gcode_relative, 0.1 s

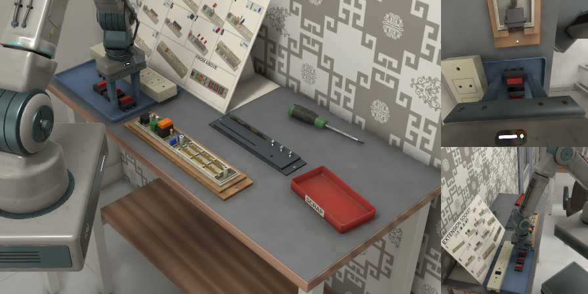R 176 451 28, 0 0 -100, -75 -66 0, 54. Base. Camera 434 -976 951, -1 80 -60, 100 1 -1

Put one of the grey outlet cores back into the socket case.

G91 G1 X0.0 Y0.1 Z-0.4
